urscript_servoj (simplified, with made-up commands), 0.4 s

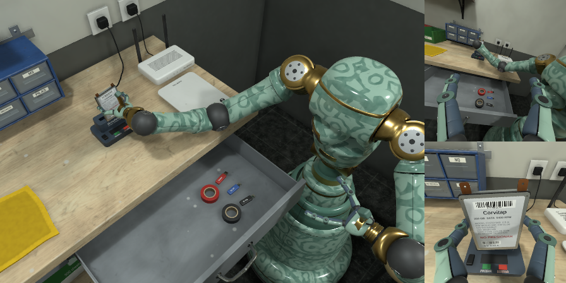R joints 54 31 -1 72 -49 -86 144, 472 -528 299, 2 -98 -20, -99 -4 9, 63, tips 0 -37 97, 0 37 97. L joints 49 34 2 112 -58 84 -108, 364 115 413, -4 -100 -7, -98 2 21, 83, tips 0 50 96, 0 -49 97. Torso joints 259. Camera 776 216 1021, -44 -46 -77, -72 69 0
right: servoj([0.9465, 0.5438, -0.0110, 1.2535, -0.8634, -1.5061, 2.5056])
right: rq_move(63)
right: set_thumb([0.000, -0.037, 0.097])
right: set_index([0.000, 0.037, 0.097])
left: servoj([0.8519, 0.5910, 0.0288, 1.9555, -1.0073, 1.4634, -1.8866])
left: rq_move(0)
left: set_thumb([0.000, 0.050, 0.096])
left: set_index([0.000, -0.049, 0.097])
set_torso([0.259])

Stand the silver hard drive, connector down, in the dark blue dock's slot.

right: servoj([0.9743, 0.5915, 0.0032, 1.0753, -0.9053, -1.3531, 2.6957])
right: rq_move(108)
right: set_thumb([0.000, 0.009, 0.079])
right: set_index([0.000, -0.021, 0.060])
